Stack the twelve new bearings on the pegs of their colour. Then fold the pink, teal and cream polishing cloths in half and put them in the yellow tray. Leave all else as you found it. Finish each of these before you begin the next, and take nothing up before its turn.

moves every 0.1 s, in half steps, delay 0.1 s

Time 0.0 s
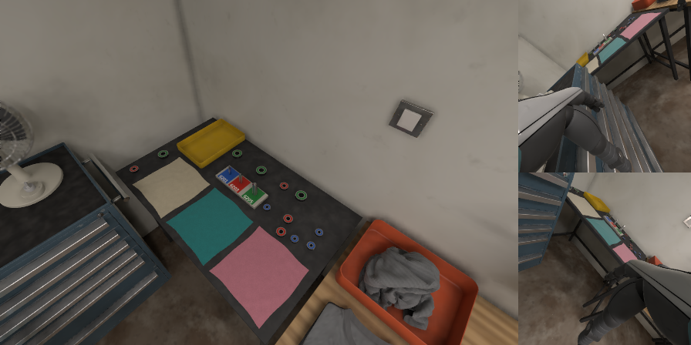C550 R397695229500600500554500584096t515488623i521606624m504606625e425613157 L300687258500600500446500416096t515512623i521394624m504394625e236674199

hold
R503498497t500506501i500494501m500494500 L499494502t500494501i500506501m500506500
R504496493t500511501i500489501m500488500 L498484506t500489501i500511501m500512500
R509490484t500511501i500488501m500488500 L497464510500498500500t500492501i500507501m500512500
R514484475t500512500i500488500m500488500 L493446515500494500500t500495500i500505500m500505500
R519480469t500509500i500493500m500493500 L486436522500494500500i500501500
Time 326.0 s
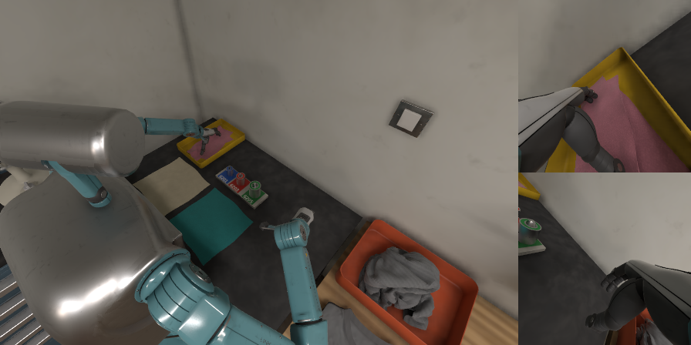C550 R534688347508599511556486581058t515510625i521583626m504583625e524660250 L434726488500600500456500410096t515536607i522371607m504370609e367649429

Lt501499501m500501501
hold
L500500500m500502501
L500498500
L500496500
L500488497t500499500
L495476493501498498500
L490474487504498498500m500499499
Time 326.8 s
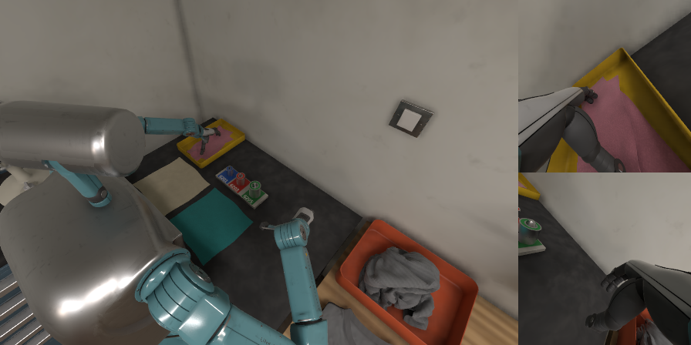C550 R534689347508599511556486581058t515510625i521583626m504583625e524660250 L434725487500600500456500410096t516535607i522371607m504371610e367649429

L484482478505498497500t500501500
L480492475507496498500
L477496472508496497500
L482504474505496497500
L487518481504498498500
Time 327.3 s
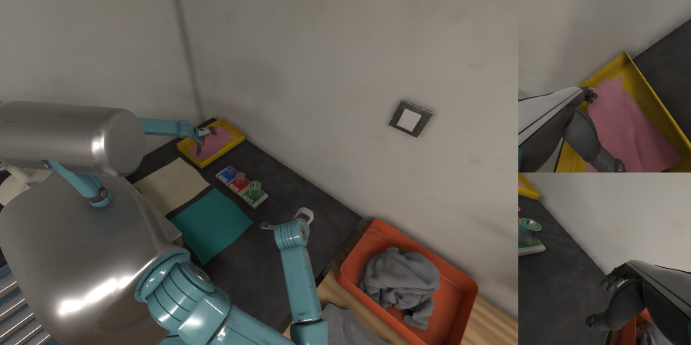C550 R534688347508599511556486582058t515510625i521583626m504583625e524660250 L430721482502600506459507409096t516536607i522371607m504371609e357647428

L494522489
L497518497
L500510500
hold
Lt500499500
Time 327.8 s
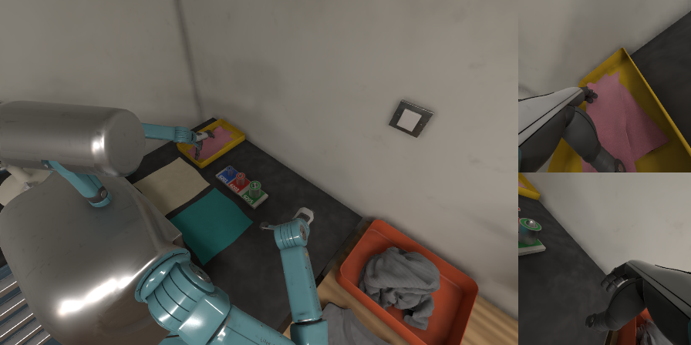C550 R534688347508599511556486581058t515510625i521583626m504583625e524660250 L428725480503600508460509409096t516536607i522371607m504371609e355649427

hold
Lt499499500
hold
L500502500
hold
hold
L500502500
hold
L500504500t500499501
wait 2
L500502500
L506502500
L510502498t501499501
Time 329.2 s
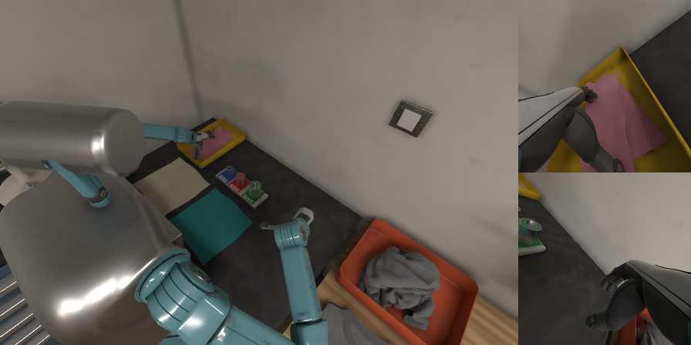C550 R534688347508599511556486581058t515510625i521583626m504583625e524660250 L428725479503600507460508409096t515536607i522371607m504371609e355649427

L517500496
L522500495
L527502497
L528502495
L525502495
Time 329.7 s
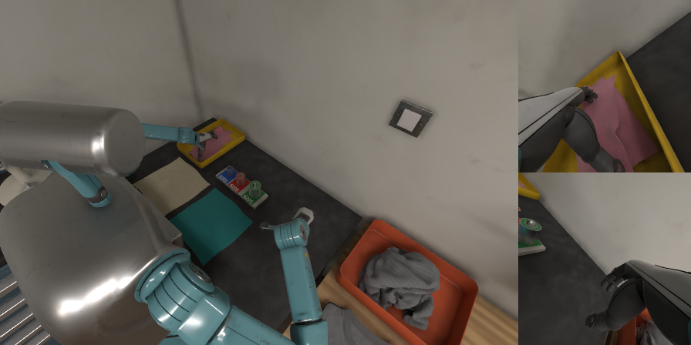C550 R534688347508599511556486581058t515510625i521583626m504583625e524660250 L433725478503600507460508409096t515536607i522371607m504371609e359650427

L525502495t501498502
L522500495
L518500497
L511502499t502498502
L506502500
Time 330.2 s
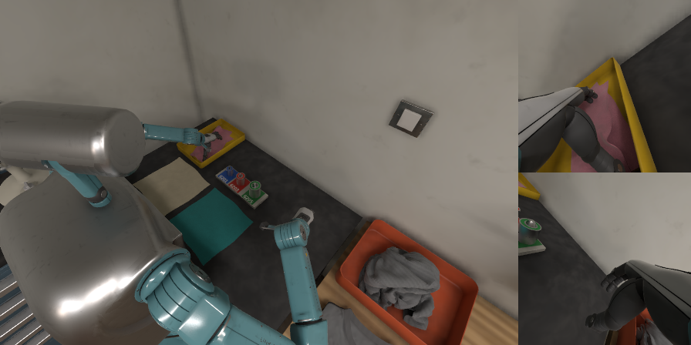C550 R534688347508599511556486581058t515510625i521583626m504583625e524660250 L439725477503600507460508409096t515536607i522371607m504371609e363652428

hold
L503502500
hold
L500502500
hold
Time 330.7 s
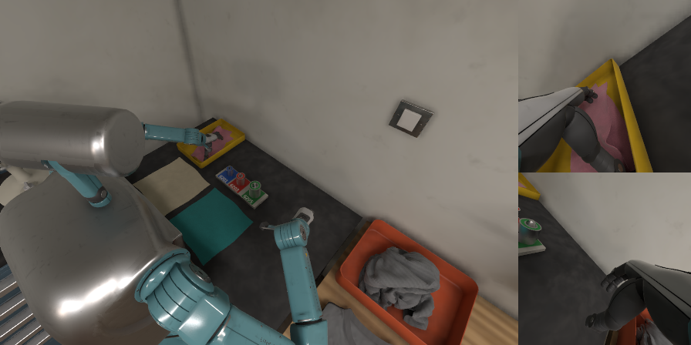C550 R534688347508599511556486581058t515510625i521583626m504583625e524660250 L440725477503600507460508409096t516536607i522371607m504371609e364652428

hold
L500496500
L500488500
L499472502t500498501
L497460500t499497502i500502502m500503502
L490456497498496499500t499496504i500505504m500505504
L483460496497492500500t499494505i500507506m500507506
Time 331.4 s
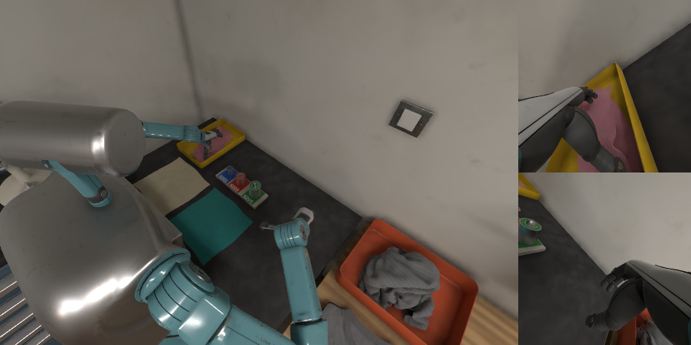C550 R534688347508599511556486581058t515510625i521583626m504583625e524660250 L439718477503600508460508409096t516533609i521372608m504372610e361649428

L477462496497488500500t500491506i500510508m500509508
L475462495497488500500t500498501i500501500m500500499
L474462493497488503500t500504498i500501501m500501501
L474466493497488503500t500500501i500505504m500506504
L481474494497492500500t500493504i500511507m500511508
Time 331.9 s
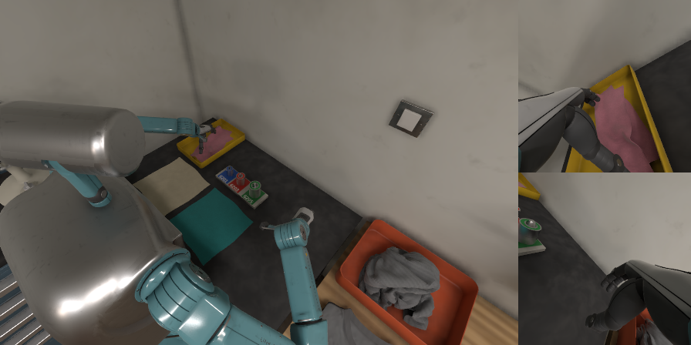C550 R534688347508599511556486581058t515510625i521583626m504583625e524660250 L434709475502600506469506405096t515528614i521378614m504378614e356645428

L489484498497496500500t500490506i500513508m500512508
Lt500491505
L500498500t500494504i500504503m500505503
Lt500494503i500503502m500504502
Lt500497502i500501501m500501500
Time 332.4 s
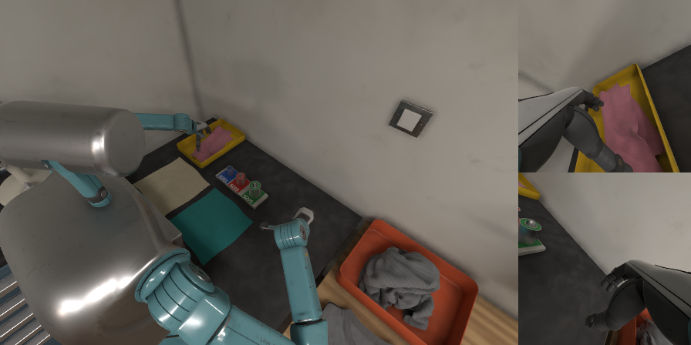C550 R534689347508599511556486581058t515510625i521583626m504583625e524660250 L431705475501600505473505404096t515518620i521391623m504391624e354643428

Lt500499500i500504502m500502501
hold
Lt500499500i500501500m500501500
Lt500497502
hold
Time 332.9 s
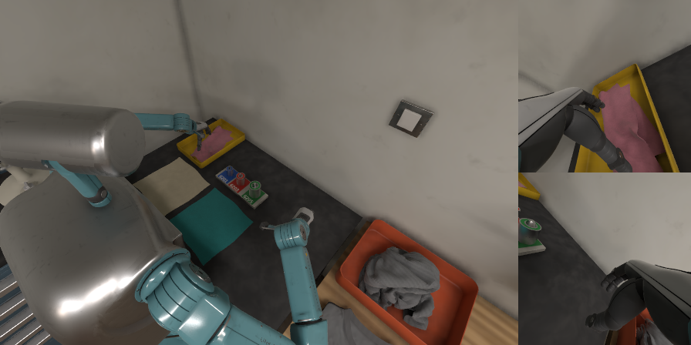C550 R534688347508599511556486581058t515510625i521583626m504583625e524660250 L431705475501600505473505404096t515515622i521396624m504394625e354643428

Li500499500
hold
hold
hold
L499506504500502500500t500498501i500502501m500501500
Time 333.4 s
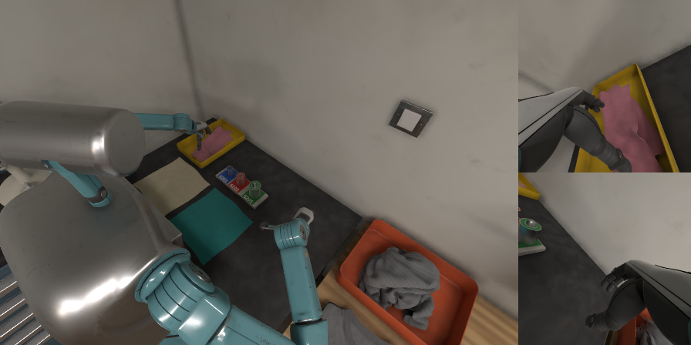C550 R534688347508599511556486581058t515510625i521583626m504583625e524660250 L431705475501600505473505404096t515512623i521394624m504394625e354643428

L499512510500506500500
L500524521497514500500m500501500
L501532530496522502500
L500538534496526502500e513500503
L500538531496526502500
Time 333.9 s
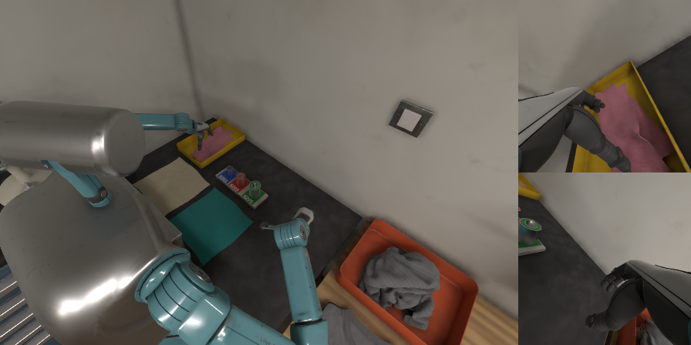C550 R534688347508599511556486581058t515510625i521583626m504583625e524660250 L431711480501600502461502408096t515510624i521396625m504395625e355644428

L499538526497520500500
L500542518499512502500
L500534513500506500500
L500522506500504500500
L499510502
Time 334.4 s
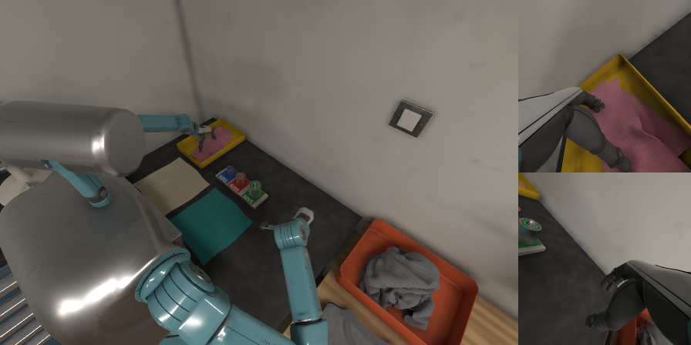C550 R534689347508599511556486581058t515510625i521583626m504583625e524660250 L431720485500600500449500414096t515510624i521396625m504395625e359647429

hold
hold
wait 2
L500502500
hold
L502504501
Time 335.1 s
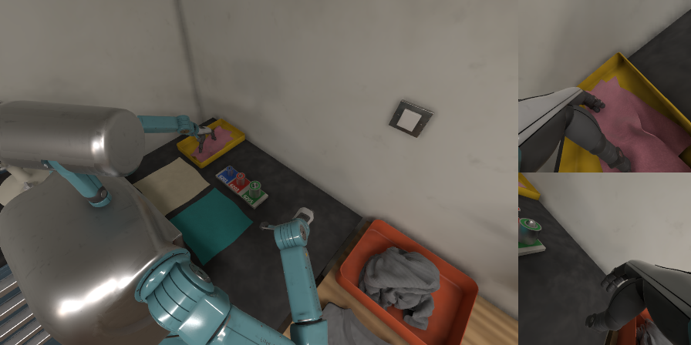C550 R534688347508599511556486581058t515510625i521583626m504583625e524660250 L431721485500600500448500414096t515510624i521396625m504395625e360647428

hold
L500502500
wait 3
L497502503500502500500m500501500
L493502505500506500500
L491504508500508500500
